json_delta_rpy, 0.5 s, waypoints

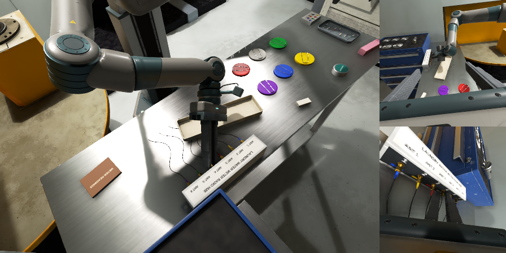R 724 -312 36, 60 -61 -52, -5 -67 74, 15. L 645 164 293, -6 -92 -38, -100 4 5, 128. Camera 901 -471 600, -46 30 -84, 67 74 -10

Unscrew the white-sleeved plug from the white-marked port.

{"right": {"position": {"x": 0.2, "y": -2.8, "z": -2.7}, "rotation": {"roll": 53.2, "pitch": -2.8, "yaw": -1.7}}, "left": {"position": {"x": 0.3, "y": -0.9, "z": -0.2}}}
